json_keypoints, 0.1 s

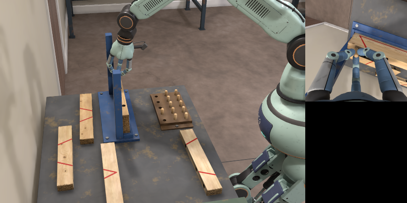R 597 -228 137, 20 -17 -96, 11 98 -15, 8, tips 0 -11 146, 11 6 145, -10 5 145. Base. Camera 488 1095 876, -2 -83 -56, -100 2 1
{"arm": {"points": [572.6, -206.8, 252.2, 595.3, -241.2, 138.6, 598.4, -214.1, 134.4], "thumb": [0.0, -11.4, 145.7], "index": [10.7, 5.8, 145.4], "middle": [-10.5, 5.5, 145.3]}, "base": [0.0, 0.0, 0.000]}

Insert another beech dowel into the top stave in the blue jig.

{"arm": {"points": [574.9, -209.6, 245.8, 598.1, -240.3, 131.7, 600.3, -220.7, 128.7], "thumb": [0.0, -7.3, 143.6], "index": [5.0, 2.9, 142.3], "middle": [-6.0, 2.4, 142.8]}, "base": [-0.2, 0.1, 0.000]}
